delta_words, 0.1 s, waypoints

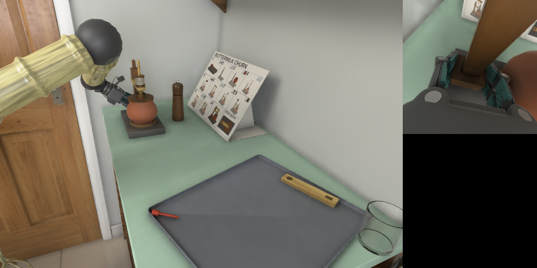R -296 457 1168, 73 60 31, 39 0 -92, 60. Base. Camera 521, 1 46 89, 100 -3 0

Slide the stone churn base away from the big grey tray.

R left 13 up 2 away 16 tipaway 0 close 10 B500500500
